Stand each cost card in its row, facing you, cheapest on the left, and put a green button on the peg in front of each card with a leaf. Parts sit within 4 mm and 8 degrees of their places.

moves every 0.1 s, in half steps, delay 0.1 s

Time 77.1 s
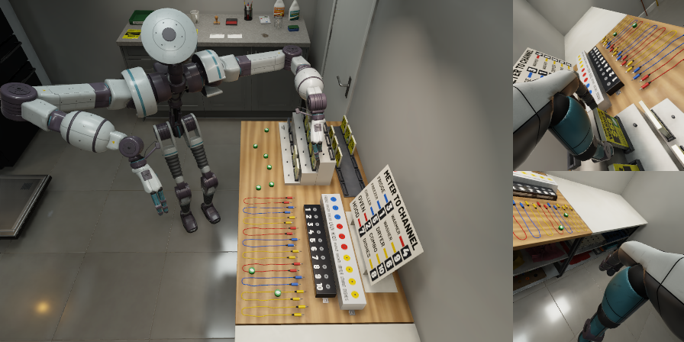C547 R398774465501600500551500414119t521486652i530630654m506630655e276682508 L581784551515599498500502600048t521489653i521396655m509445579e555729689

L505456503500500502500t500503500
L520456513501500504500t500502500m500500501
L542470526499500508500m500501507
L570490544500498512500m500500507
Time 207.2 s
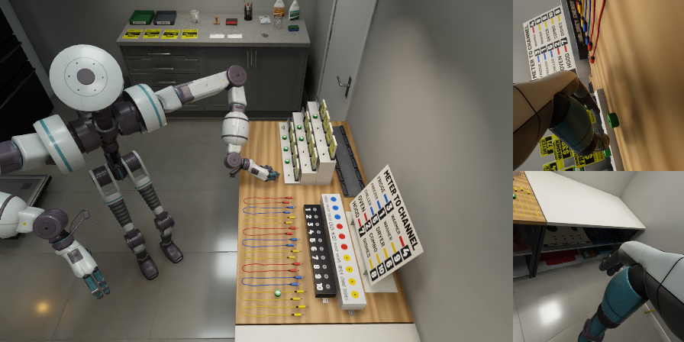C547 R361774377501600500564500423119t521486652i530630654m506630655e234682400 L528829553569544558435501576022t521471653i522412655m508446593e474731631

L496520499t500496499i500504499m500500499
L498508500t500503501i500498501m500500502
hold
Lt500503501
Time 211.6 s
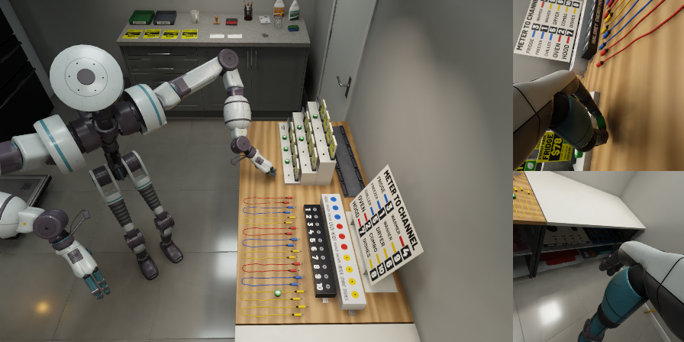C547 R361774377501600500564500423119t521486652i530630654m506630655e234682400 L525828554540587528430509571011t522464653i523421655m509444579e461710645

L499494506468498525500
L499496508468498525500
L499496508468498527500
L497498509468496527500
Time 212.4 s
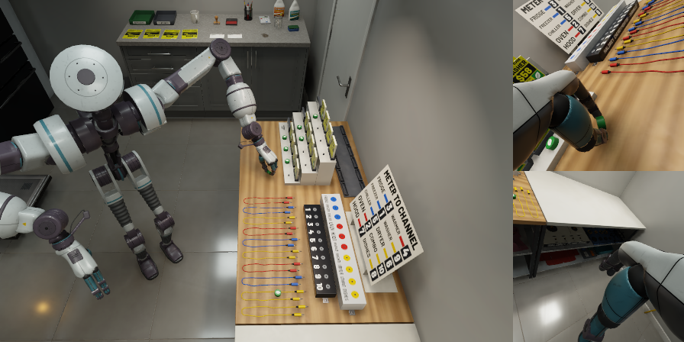C547 R361773377501600500564500423119t521486652i530630654m506630655e234682400 L522827555505599487423512563011t522464653i523421655m509444579e452702650

L497502509468496525500
L499502508469498525500
L499502506469498525500
L499504506468498525500
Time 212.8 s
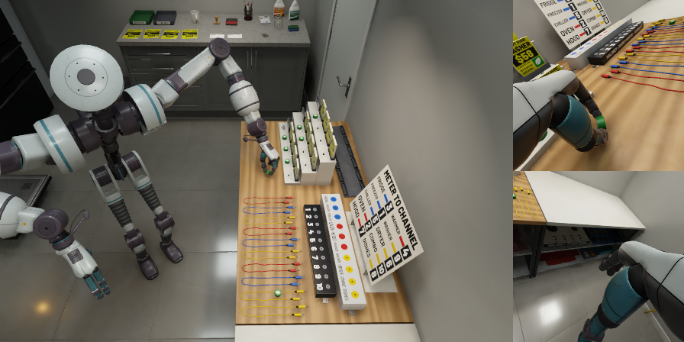C547 R361773377501600500564499423119t521486652i530630654m506630655e234682400 L521827555489594467420511559011t522464653i523421655m509444579e452702650

L497506507468496525500
L497508507469496525500
L497506505470498527500
L497508507468498527500
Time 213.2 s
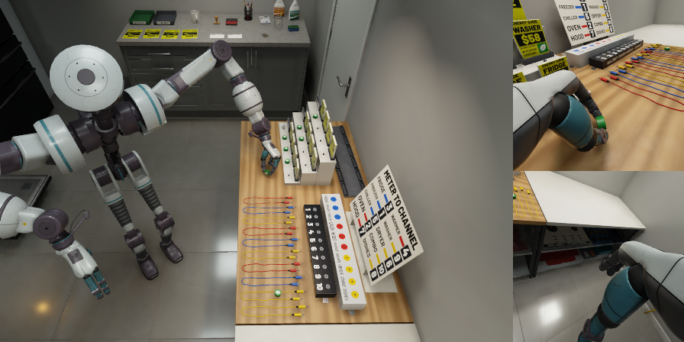C547 R361773377501600500564499423119t521486652i530630654m506630655e234682400 L520828556474581447417509555011t522464653i523421655m509444579e455705649

L497508507468498525500
L497510505469496525500
L497508505469496525500
L494510503468498525500
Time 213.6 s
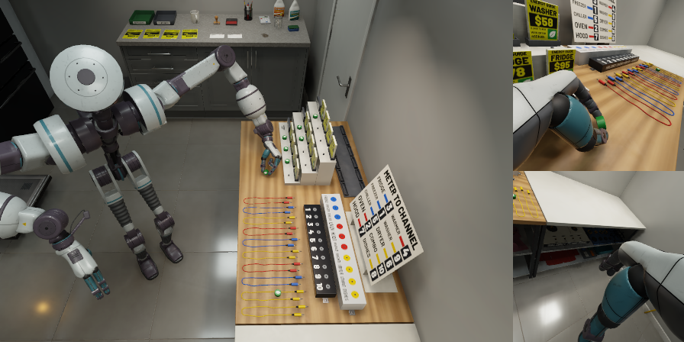C547 R361773377501600500564500423119t521486652i530630654m506630655e234682400 L519828556462562431415505552011t522464653i523421655m509444579e459711646

L493510505468498525500
L494512503471498525500
L494510503475498520500
L496508501482498515500
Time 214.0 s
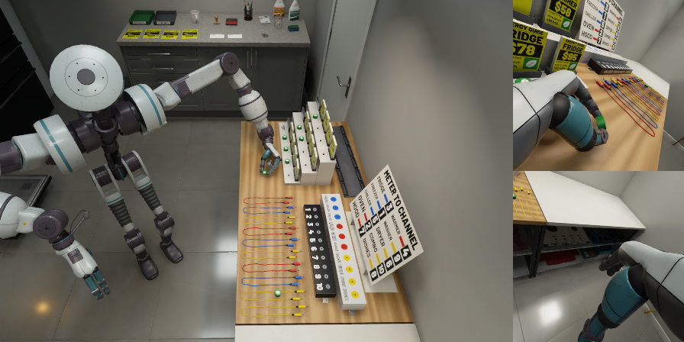C547 R361773377501600500564500423119t521486652i530630654m506630655e234682400 L518829557455543421414502550011t522464653i523421655m509444579e465719642

hold
hold
hold
hold
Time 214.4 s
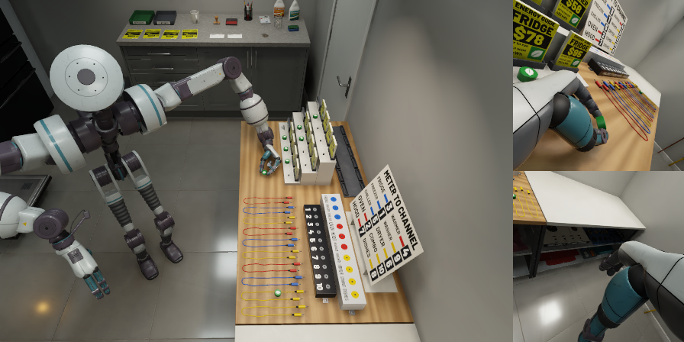C547 R361773377501600500564500423119t521486652i530630654m506630655e234682400 L517829557454536419413500549011t522464653i523421655m509444579e466720641

L500500500
L500502500
L500506500t502492498
L500508500
L500508500
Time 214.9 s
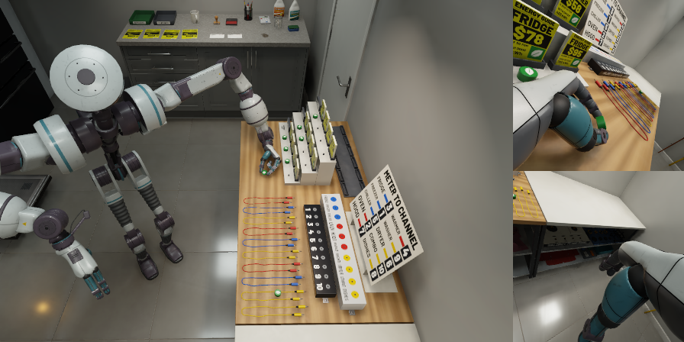C547 R361774377501600500564500423119t521486652i530630654m506630655e234682400 L517830556454536419413500549011t522464653i523421655m509444579e466721641

L500508500
L500506500
L500504500
L500504500
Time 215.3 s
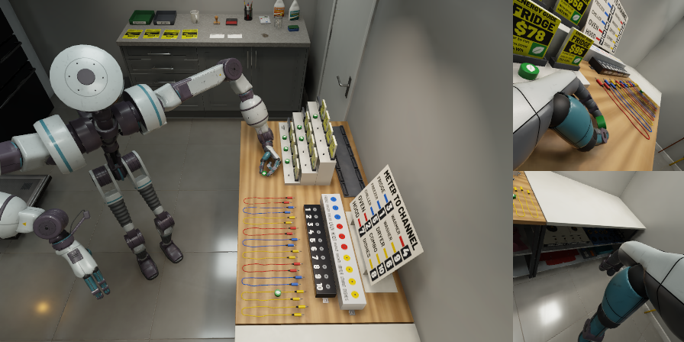C547 R361774377501600500564500423119t521486652i530630654m506630655e234682400 L517831556454536419413500549011t523464653i523421655m509444579e466722641

L500506500
L500506500
hold
hold
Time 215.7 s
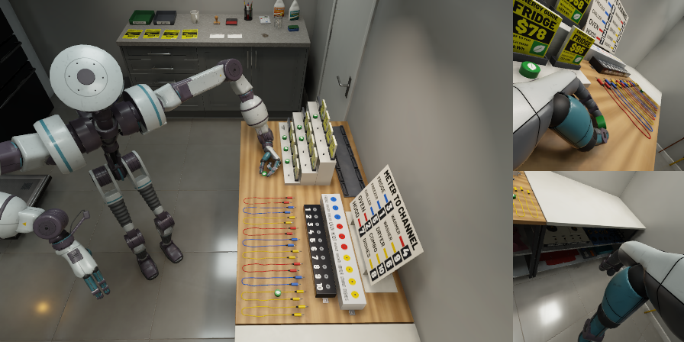C547 R361774377501600500564500423119t521486652i530630654m506630655e234682400 L517833557454536419413500549011t523464653i523421655m509444579e467722640

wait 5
Lt500496499i500504499
L498500500t500501500i500501500
Li500499500
L500502500
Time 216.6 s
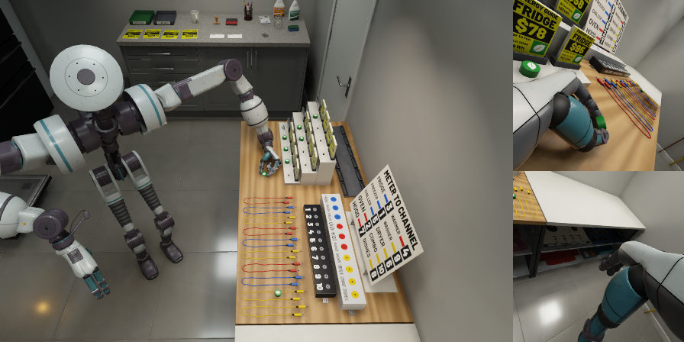C547 R361773377501600500564500423119t521486652i530630654m506630655e234682400 L517832557454536419413500549013t522465653i523420655m509444579e467722640

Lt500501500i500499500
Li500499500
Lt500505500i499495500m500500501
Lt500508500i499491500m500499505
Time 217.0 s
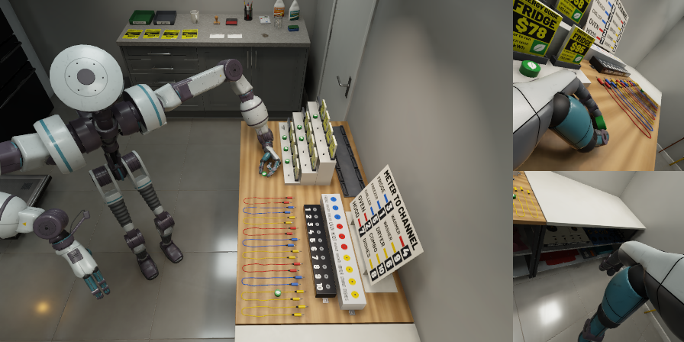C547 R361774377501600500564500423119t521486652i530630654m506630655e234682400 L517833557454536419413501549017t522468653i523417655m509444579e467722640

Lt500509500i499491500m500502510
Lt499506500m500504511
Lm499501512
Lm499499509
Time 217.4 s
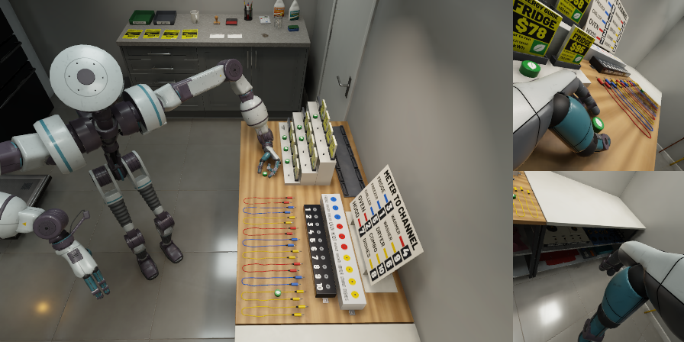C547 R361773377501600500564500423119t521486652i530630654m506630655e234682400 L517833557454536419413501549026t522475653i522409655m509447591e467722640

Lm500498508
Lm500498505
Lm501500500
Lm500499497
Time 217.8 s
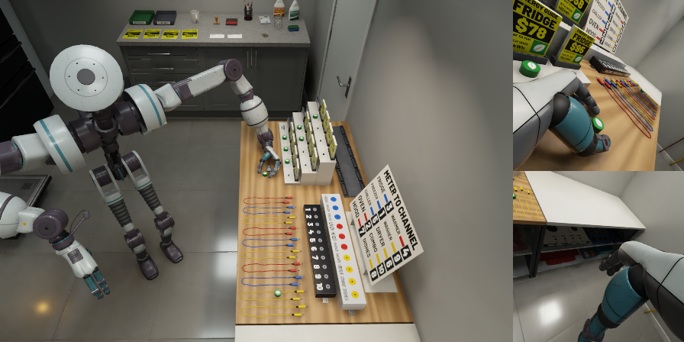C547 R361773377501600500564500423119t521486652i530630654m506630655e234682400 L517833557454536419413501549028t522475653i522409655m509445598e467722640

hold
Lm500500497
L500500500m500501497
L500496500
L500486500502500498500m500501498
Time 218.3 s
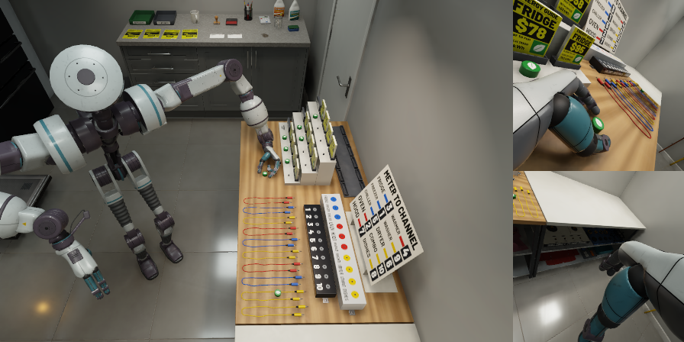C547 R361774377501600500564500423119t521486652i530630654m506630655e234682400 L517833557454536419413501549028t522475653i522409655m508445594e467722640

L500472498507502495500
L500460498511502490500
L498452500515502490500
L498460500511502490500m500500501
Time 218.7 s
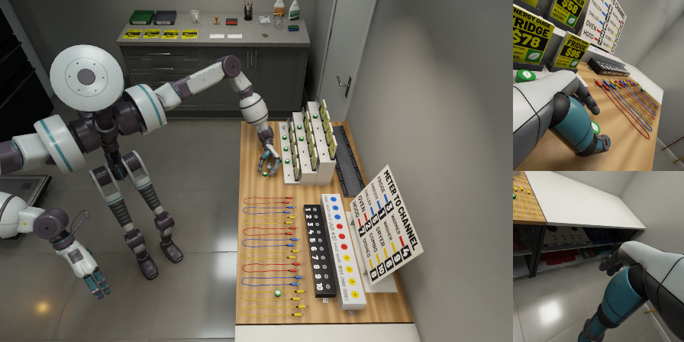C547 R361774377501600500564500423119t521486652i530630654m506630655e234682400 L517826556455543422414502550028t521475653i522409655m509446592e463715644

L500478500
hold
hold
L502500502
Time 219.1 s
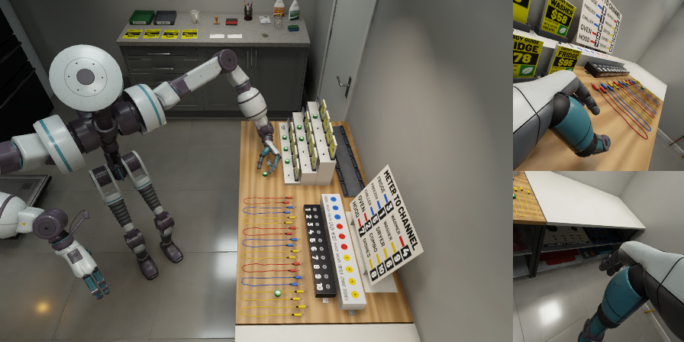C547 R361774377501600500564500423119t521486652i530630654m506630655e234682400 L517823556456546423414503551027t521475653i522409655m509446593e461713645

hold
hold
hold
hold
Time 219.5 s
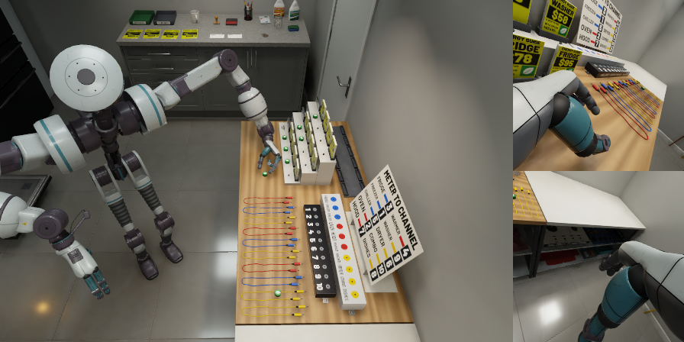C547 R361773377501600500564500423119t521486652i530630654m506630655e234682400 L517823557456546423414503551027t521475653i522409655m509446593e461713645

L500500500
hold
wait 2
Lt500504501i500494501m500500505
Lt500516502i500482502m499497523
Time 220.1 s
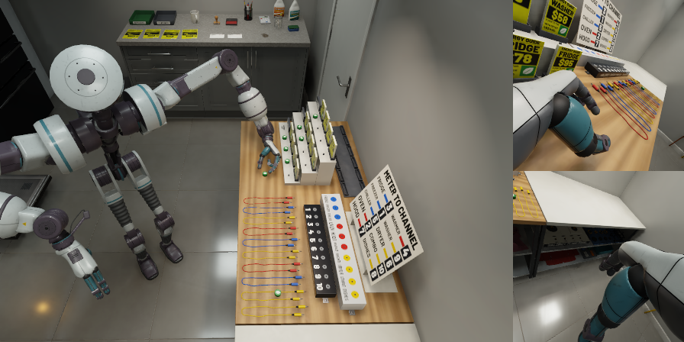C547 R361773377501600500564500423119t521486652i530630654m506630655e234682400 L517823557456546423414503551029t521476653i522408655m509446594e461713645

Lt500525501i501470500m497472550
Lt500533498i506472498m496433554
Li507480497m498435537
Lt500515497i506489498m500455512
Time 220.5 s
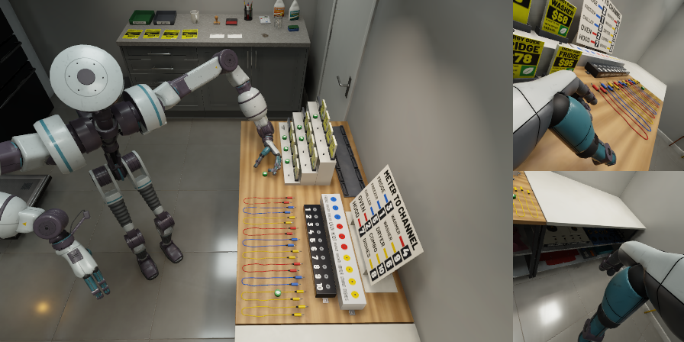C547 R361773377501600500564500423119t521486652i530630654m506630655e234682400 L517823557456546423414503551105t521509653i527375655m505392654e461713645

Li503495499m501479501
Lm501489500
hold
L500500500504500499500t500493502i500503501m500505500
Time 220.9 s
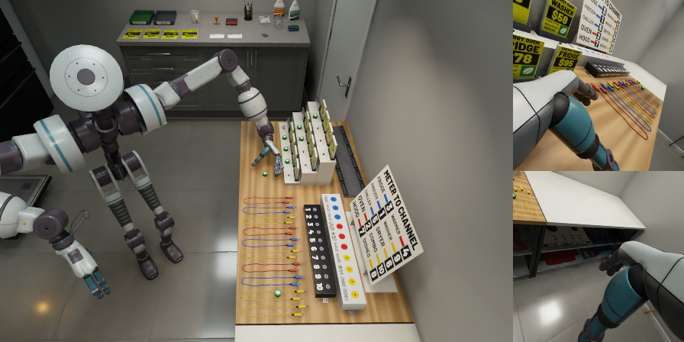C547 R361773377501600500564500423119t521486652i530630654m506630655e234682400 L517823557456546423414503551119t521514652i530371654m506370655e461713645

L500500500509502495500t500489502i500507501m500510500e487490510
L500498498514504488500t500486502i500510501m500511500
L500496498518504485500t500488500i500511500m500510500
L498498498522504484500t500491499i500510499m500510499
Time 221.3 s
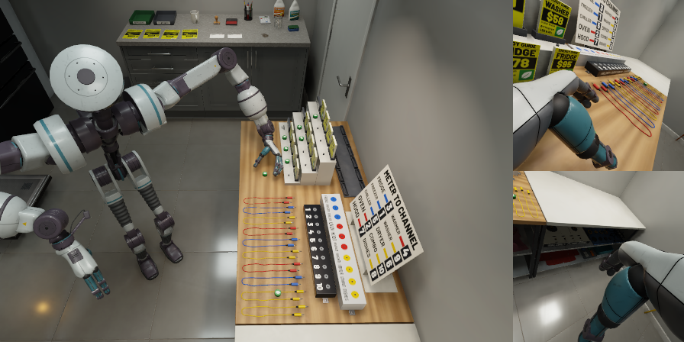C547 R361773377501600500564500423119t521486652i530630654m506630655e234682400 L517823556458555428415504553098t521500654i530381655m506382655e459710647

L498498498522504482500t500492499i500510499m500511499
L497498496522504482500t500492500i500510500m500511500
L499498496522504482500t500490500i500510500m500511500
L499498496522504482500t500489500i500511500m500511500
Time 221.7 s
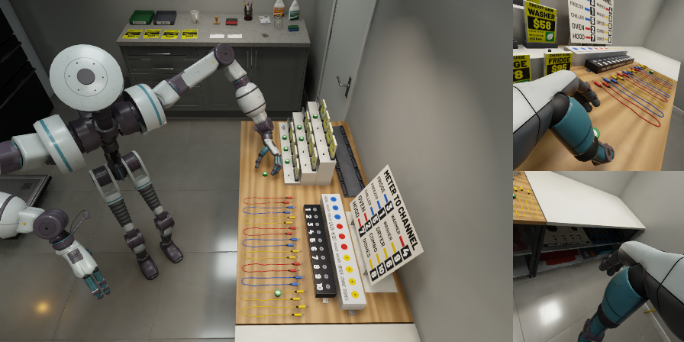C547 R361774377501600500564500423119t521486652i530630654m506630655e234682400 L517824556464572440418506556071t521488653i529396654m506397654e456705648

L497498496522506482500t500490500i500511500m500511500
L497498496522506484500t500490500i500511500m500511500
L500498498522504484500t500491500i500512500m500511500
L499500496522504482500t500491500i500505500m500505500
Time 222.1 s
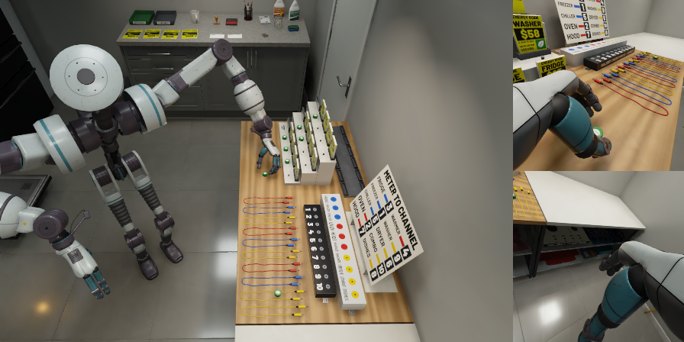C547 R361774377501600500564500423119t521486652i530630654m506630655e234682400 L517824556471583453420507560045t521476653i529410654m506411654e455700648

L497500496522504482500t500498500i500504500m500504500
L497500494522504482500t500497500i500502500
L497498496522504482500t500501500i500501500m500501500
L497500496522506482500t500494499i500503500m500502500
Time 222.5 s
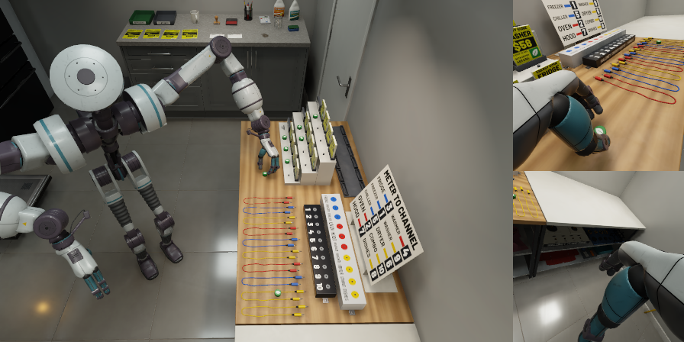C547 R361773377501600500564500423119t521486652i530630654m506630655e234682400 L517825556481592466423507563040t521473653i529412654m506413654e454696648

L497500496522506484500t500498500i500501500m500501500
L497502494522504484500t500496500i500502500
L497500494522504482500t500500501i501500500m500499500
L497500494522504482500
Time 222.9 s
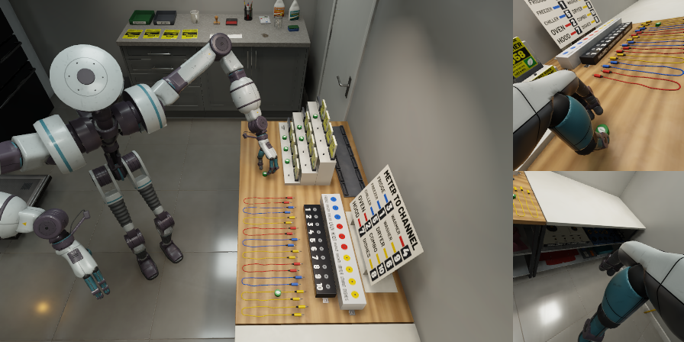C547 R361774377500600500564500423119t521486652i530630654m506630655e234682400 L517825556491598481426506567036t521470654i530414654m506414654e454692646

L497500496522504482500t500501500
L497502496522504484500
L497502496518504487500
L497502496515504490500e512486484
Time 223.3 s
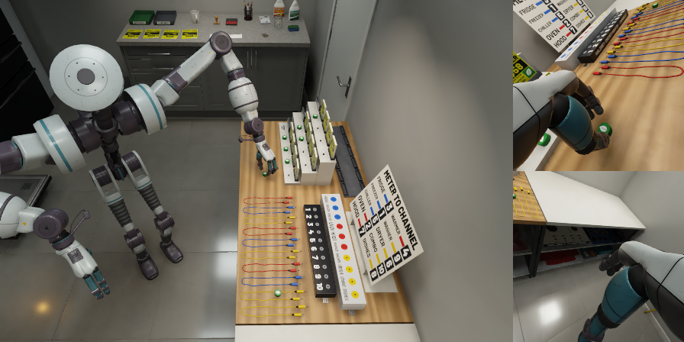C547 R361773377501600500564500423119t521486652i530630654m506630655e234682400 L517825556500600493428505569037t521471653i530414654m506413654e456689643

hold
hold
hold
hold
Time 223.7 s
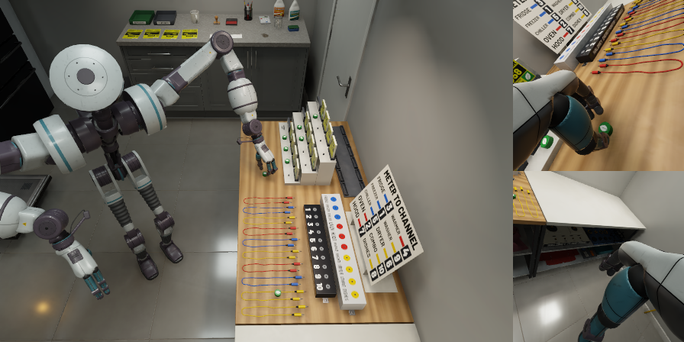C547 R361773377501600500564500423119t521486652i530630654m506630655e234682400 L517826556503600497429504570037t521471653i530414654m506413654e457688642

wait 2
L502500500
L502502500
L502502500
hold
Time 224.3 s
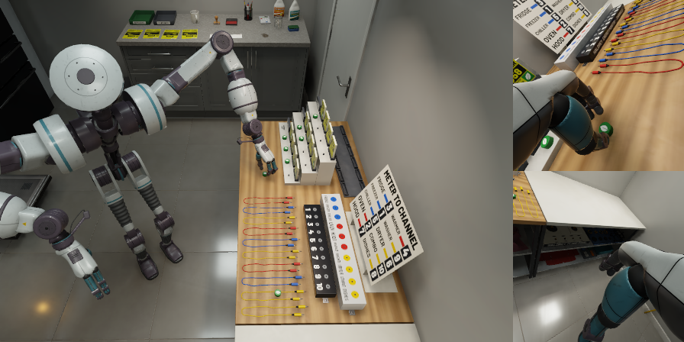C547 R361774377501600500564500423119t521486652i530630654m506630655e234682400 L517826556503600496429504570037t521471653i530414654m506413654e457688642

hold
hold
L496518499t500497500i499502500m500503500
L494534499t500494500i499504500m500505500
L496538501
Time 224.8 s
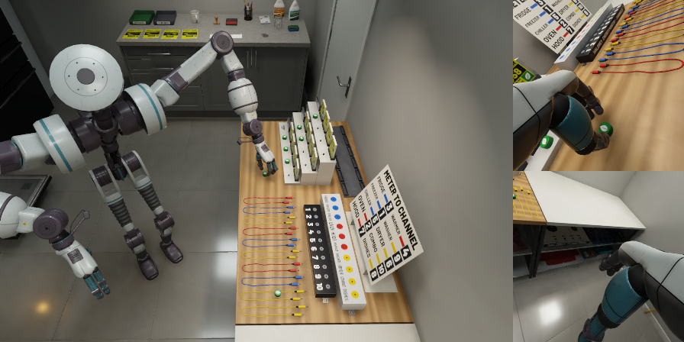C547 R361774377501600500564500423119t521486652i530630654m506630655e234682400 L516829555503600496429504570033t521469653i530415654m506415654e458691642

L500524502t500495500i500504500m500505500
L500512500t500496500i500504500m500505500
Lt500496500i500504500m500505500
L500510500500500498500t500496500i500504500m500505500
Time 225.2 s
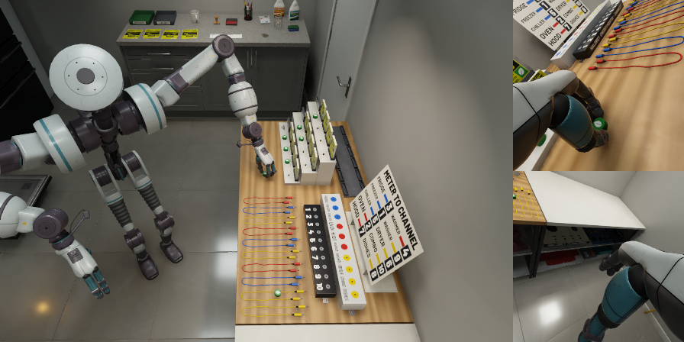C547 R361773377501600500564499423119t521486652i530630654m506630655e234682400 L516831556502600497429504570023t521464653i529420655m506421654e459693642

Lt501500500i500502500m500505500
Lt501497499m500500499
Lt501490498i500505499m500501499
Lt501484496i500509497m500503498
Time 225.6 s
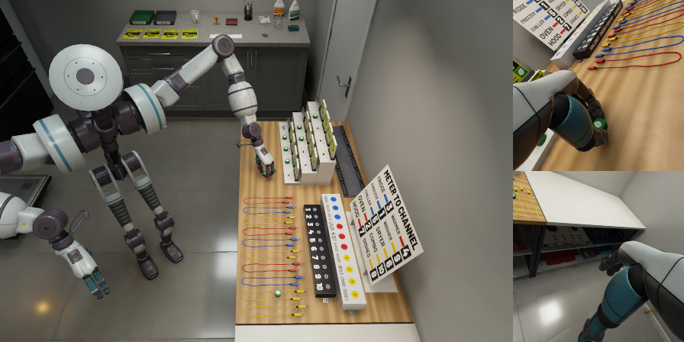C547 R361774377501600500564500423119t521486652i530630654m506630655e234682400 L516831556503600497429504570022t521464653i530421655m506423654e459693642

L502508498t501483495i500509497
L506490497500502498500t501483495i500509497m500505498
L514472496500504498500
L525462494498514498500t501487497i500508498
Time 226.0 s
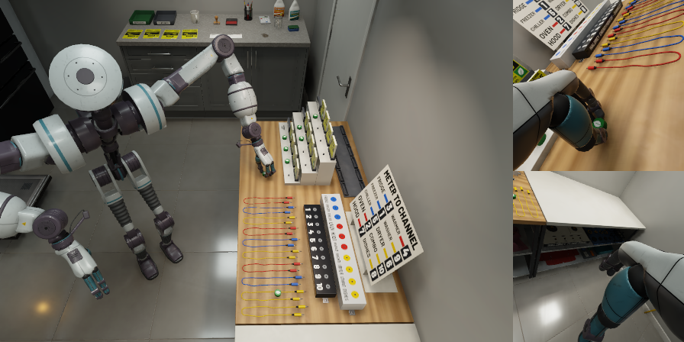C547 R361774377501600500564500423119t521486652i530630654m506630655e234682400 L516830556503600497430504571019t521462653i530422654m506423654e458691642

L536466494498526500500t501490498i500506499m500504499
L546472495500534500500t501489497i499507498
L556476493500538500500t501487497i499508498m500505499
L559478491500540500500t501485496i499509497m501506498
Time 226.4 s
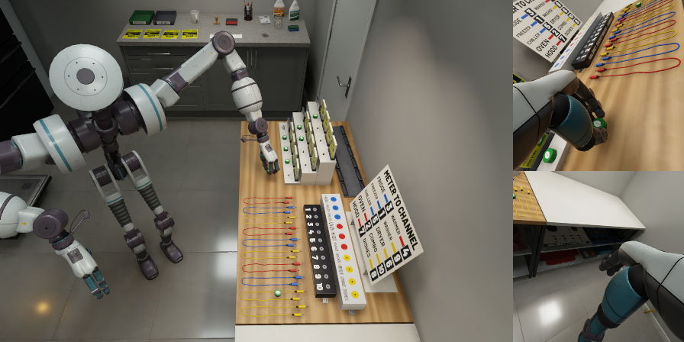C547 R361773377501600500564499423119t521486652i530630654m506630655e234681400 L525823554503600496446505584019t521462653i530422654m505423654e462685635

L561478490500540500500t501484496
L560478493500540500500i500510497e533508465
L560478493500540500500e532520471
L560478493500540500500e531528475
